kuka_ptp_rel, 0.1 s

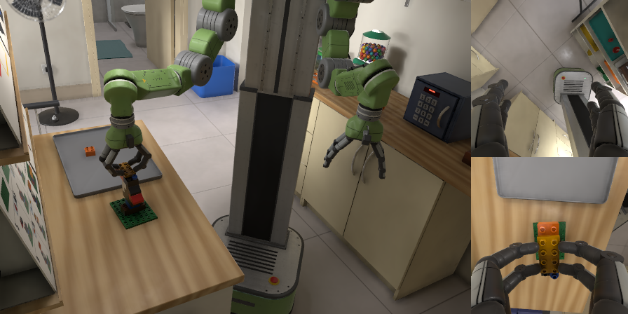R joints 17 -1 36 68 134 128 -22, 493 -322 125, 0 -1 -100, -76 65 -1, 26, tips 18 -22 130, 18 20 130, -18 20 130, -18 -21 130. L joints 19 -38 61 92 66 -154 136, 354 292 205, 0 0 -100, 0 -100 0, 126, tips 18 74 147, 18 -74 147, -18 -74 147, -18 74 147. Torso joints 845. Base. Camera 1341 169 781, -83 -18 -53, -25 96 7

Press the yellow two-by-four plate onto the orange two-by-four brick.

R: PTP_REL {A1 -0.16, A2 0.23, A3 -0.81, A4 -0.11, A5 0.67, A6 -1.07, A7 0.83}
R: GRIP(10.5)
L: PTP_REL {A1 -0.06, A2 0.09, A3 0.00, A4 -0.11, A5 -0.02, A6 0.01, A7 0.04}
